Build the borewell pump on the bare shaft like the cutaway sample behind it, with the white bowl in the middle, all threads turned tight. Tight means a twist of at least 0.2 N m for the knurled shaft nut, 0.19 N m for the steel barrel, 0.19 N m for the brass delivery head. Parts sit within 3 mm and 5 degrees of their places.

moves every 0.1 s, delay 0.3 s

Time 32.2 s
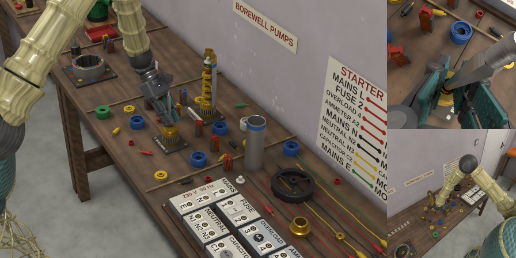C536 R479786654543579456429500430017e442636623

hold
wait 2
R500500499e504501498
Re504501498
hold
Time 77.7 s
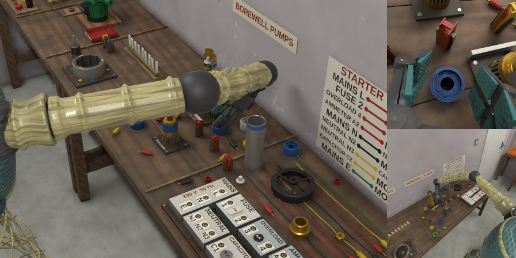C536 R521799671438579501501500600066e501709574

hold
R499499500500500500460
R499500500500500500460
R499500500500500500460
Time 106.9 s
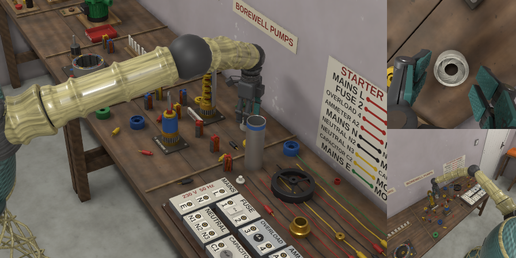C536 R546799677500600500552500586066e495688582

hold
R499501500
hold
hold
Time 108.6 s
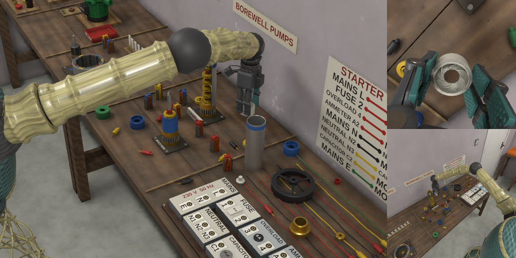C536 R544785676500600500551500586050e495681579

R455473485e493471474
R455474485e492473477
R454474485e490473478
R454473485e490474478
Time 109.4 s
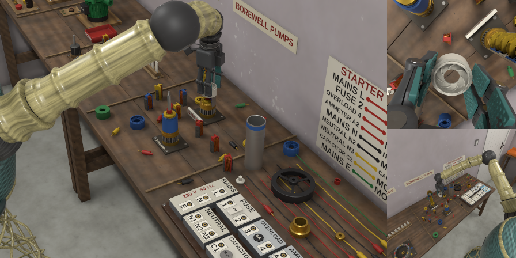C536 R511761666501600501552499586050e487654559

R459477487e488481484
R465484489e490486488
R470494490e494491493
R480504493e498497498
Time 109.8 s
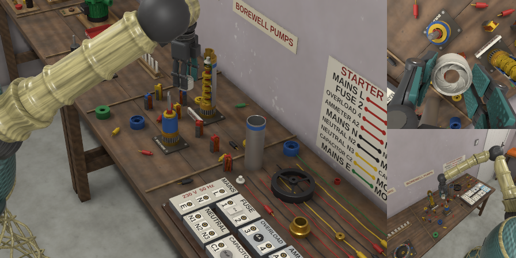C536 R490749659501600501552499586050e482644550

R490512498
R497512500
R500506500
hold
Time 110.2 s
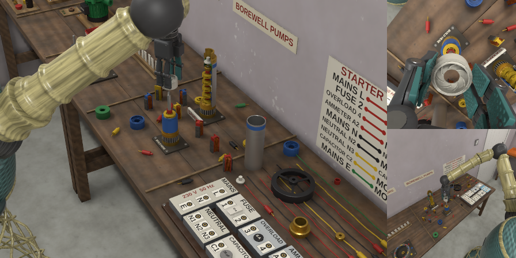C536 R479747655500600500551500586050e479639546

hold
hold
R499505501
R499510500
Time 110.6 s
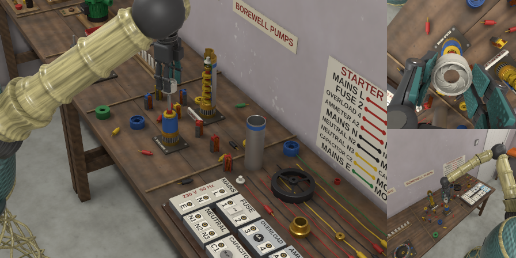C536 R478750655500600500552500586050e479640547

R499513500
R500512500
R500511500
R499511500
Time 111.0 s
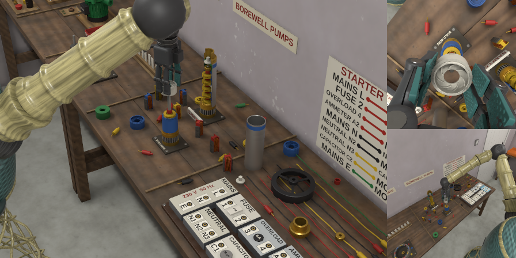C536 R478753655500600500552500586050e480640548

R499512500e504506504
R500512500e504506503
R500512500e503505504
R499511500e502504504
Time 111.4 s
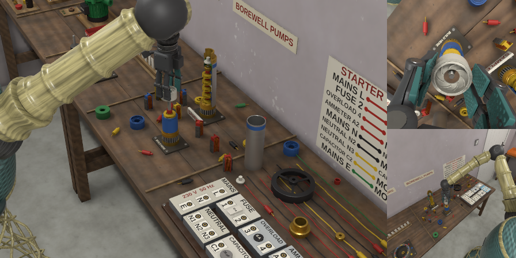C536 R478758655500600500552500586050e481642550

R499511500e502504504
R500511500e502504506
R500512500e503504505
R500512500e503505504
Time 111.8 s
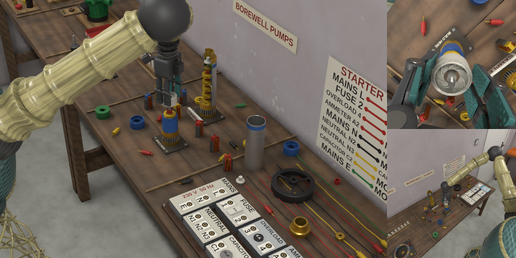C536 R478763655500600500552500586050e482644552

R499511500e503505504
R499511500
R500511500
R500511501
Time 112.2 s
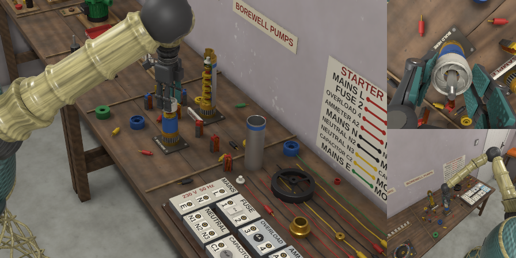C536 R478769655500600500552500586050e483646554

R500511501
R499510500
R499506499
hold
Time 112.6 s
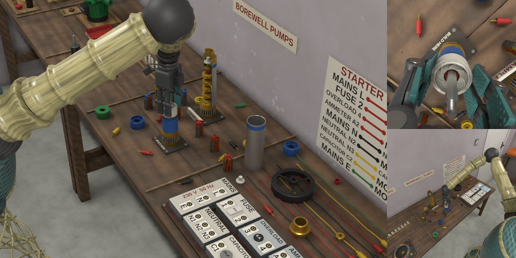C536 R478774655500600500552500586050e484648556

hold
hold
R500502500500500500516
hold
hold
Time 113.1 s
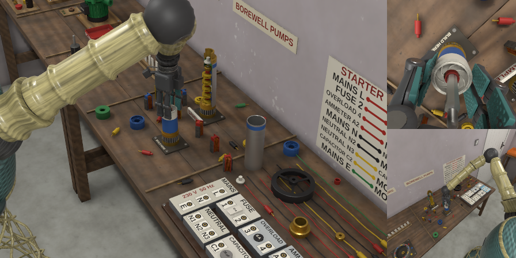C536 R478776655500600500552500586050e485649557

hold
R499492501
R499480501
R500468500e495490486
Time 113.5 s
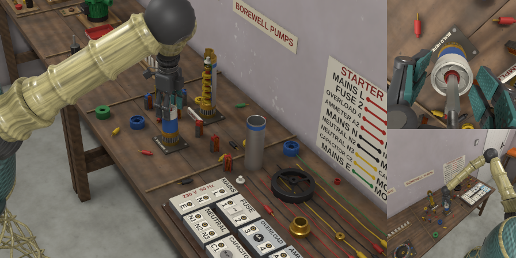C536 R478776655500600500552500586066e485649558

R500460500e493488483
R501459500500501500500e492487483
R501462501500503500500e491487487
R507472501499504500500e494491492
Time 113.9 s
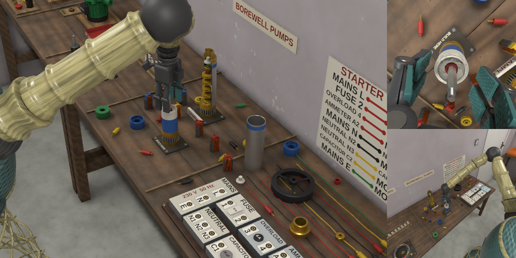C536 R478766655500600500552500586066e483646554

R519486501499506500500e499499496
R531501501500508500500e505506499
R541513501500510500500e508511503
R547518501500512500500e510515506
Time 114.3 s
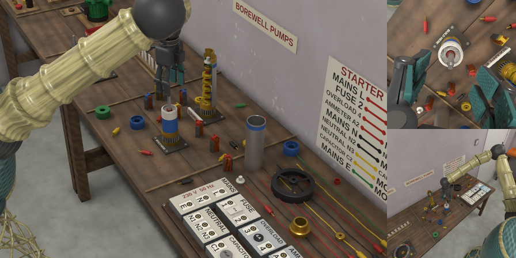C536 R481752655500600500556500583066e480641548

R549519501500513500500e510517507
R550519501500514499500e510516509
R549521501500514499500e510517511
R548523501500514499500e510519512
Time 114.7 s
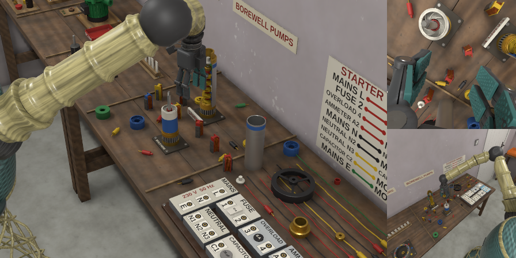C536 R496756655499600500567500575066e483645549

R547525501500514499500e510521513
R546528501500514499500
R543531501500513499500
R538535501500512499500
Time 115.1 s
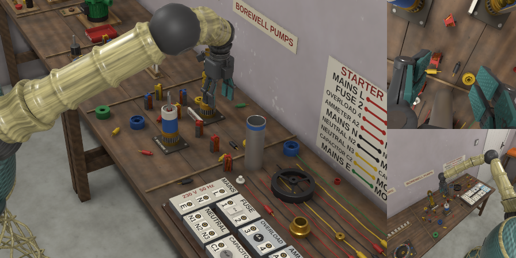C536 R521767655499600500582501557066e488653553

R531538501500510499500
R521540500501507499500e509526512
R511539500e508524509
R505533500e506520508
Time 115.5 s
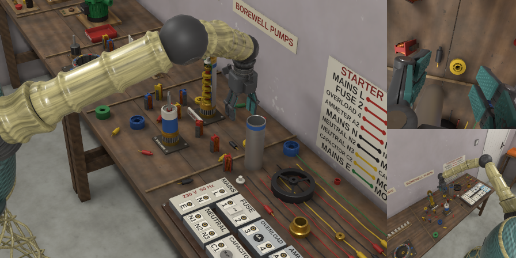C536 R539781655499600499592501540066e492664561

R501524500500500499500e504514506
R498514500
R498505500
hold
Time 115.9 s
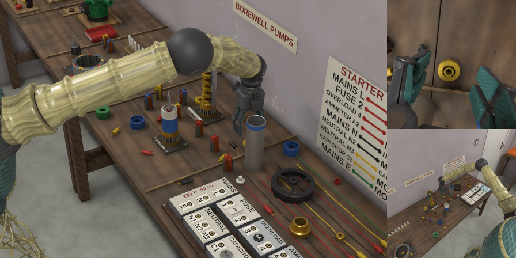C536 R544796655499600500593501536066e495674566

hold
hold
R499503500500497500484
R499507499500494500500
R499510499500493500500
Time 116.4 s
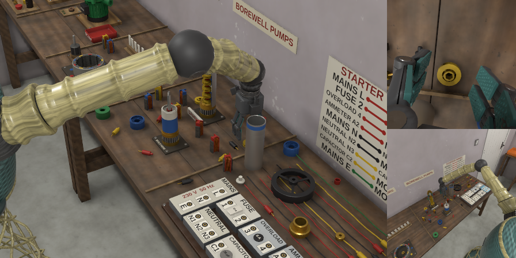C536 R544799655500600500593500536066e496676567

R499511499500493500500
R499511500
R499511500
R499507500
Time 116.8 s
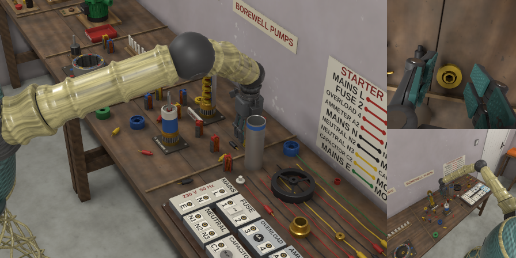C536 R544802655500600500590500543050e497678567

R500502500
hold
R499499500500499500500
hold
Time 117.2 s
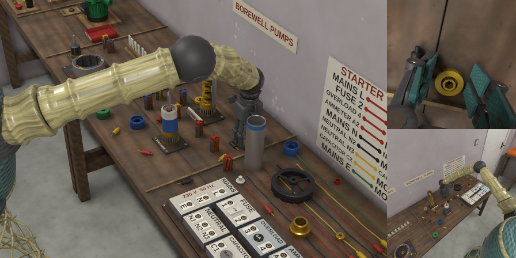C536 R544806655500600500589500546050e497681568

hold
R500499501500500500460
R500499501500500500460
R499499500500500500460
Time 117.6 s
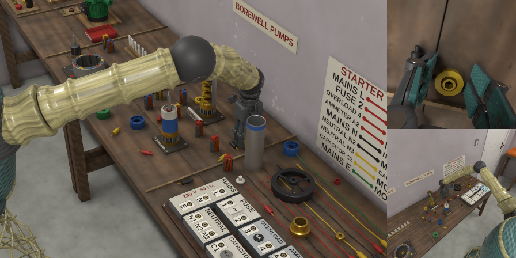C536 R544806655500600500588500547050e497681568

R499500500500500500490
R500498500500500500490
R500488500500500500490
R500475500
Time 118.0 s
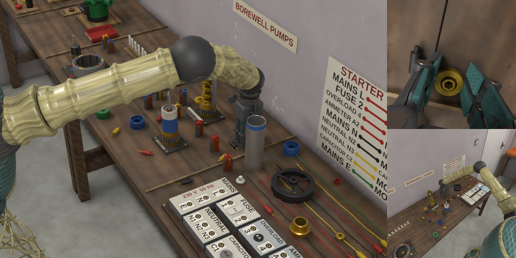C536 R544806655500600500588500547038e497681568

R498464500e496482489
R496459500500499500500e495480487
R491457501500498500500e493476487
R483458502500496500500e492474488
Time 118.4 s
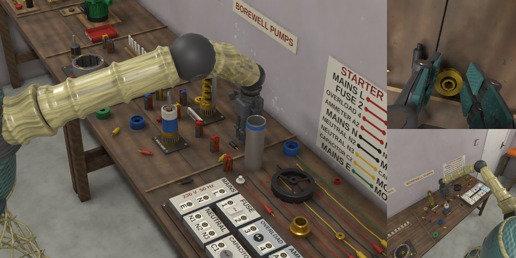C536 R544803655500600500588500547038e497678566

R471463501499495500500e491473488
R461467502499495500500e490474488
R456470502500495500500e489474489
R454473502500494501500
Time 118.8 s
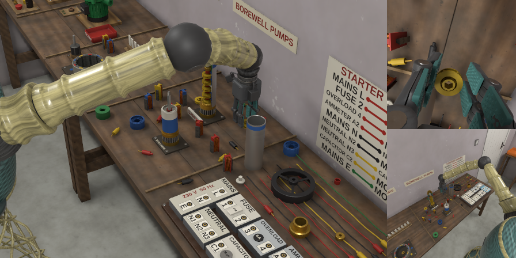C536 R540783655500600501587500550038e494667560

R454473501499494501500
R454474502499495501500
R453473502500495501500e488479492
R453473502500494501500e488481491
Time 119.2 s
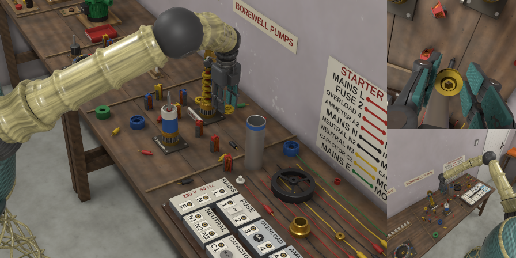C536 R524771656501600501583499555038e489655555

R455473501500494501500e488481493
R455474502500495501500e487481495
R457476502499496500500e488482497
R461480501499496500500e489485498
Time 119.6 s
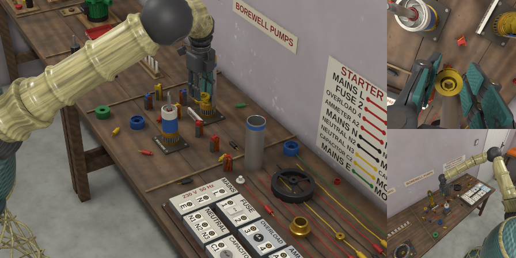C536 R504760656501600500578499562038e483645552

R468489502500497501500
R474499502500498501500
R485508501
R494513500
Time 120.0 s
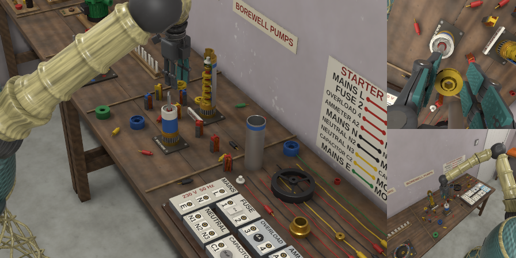C536 R483748657501600500573499568038e477637550

R499509500
R500503500
hold
hold
